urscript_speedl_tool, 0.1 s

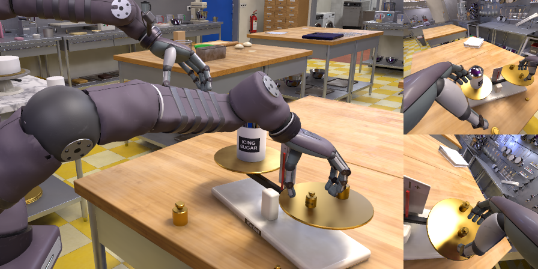R 228 401 757, 10 99 2, 99 -10 10, 66, tips 15 2 140, 21 82 141, 4 82 141, -13 81 136, -27 86 121. L -38 243 1000, 26 87 -43, -86 0 -51, 102, tips 15 17 139, 21 -101 140, 4 -100 141, -13 -101 136, -28 -104 121. Camera 575, 0 34 94, 100 1 0

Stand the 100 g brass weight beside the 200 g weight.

speedl(in_tool([-0.085, -0.114, -0.160, 0.00, 0.00, 0.00]), a=5) # right
rq_move(76) # right
set_thumb([0.000, 0.000, 0.000]) # right
set_index([0.000, 0.000, 0.000]) # right
set_middle([0.000, 0.000, 0.000]) # right
set_ring([0.000, 0.015, 0.000]) # right
set_little([0.000, 0.000, 0.000]) # right
speedl(in_tool([0.000, 0.000, 0.000, 0.00, 0.00, 0.00]), a=5) # left
rq_move(26) # left
set_thumb([0.000, 0.000, 0.000]) # left
set_index([0.000, 0.000, 0.000]) # left
set_middle([0.000, 0.000, 0.000]) # left
set_ring([0.000, 0.000, 0.000]) # left
set_little([0.000, 0.000, 0.000]) # left
